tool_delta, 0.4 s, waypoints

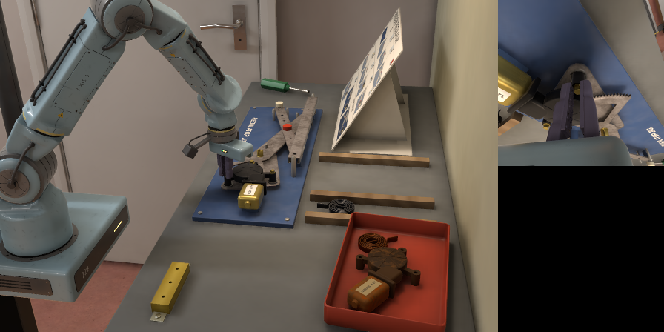R -86 675 1297, 0 100 0, -77 0 64, 9. Base. Camera 727, -2 46 89, 100 4 0

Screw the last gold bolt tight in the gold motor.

R499501500500500539491 B500500500
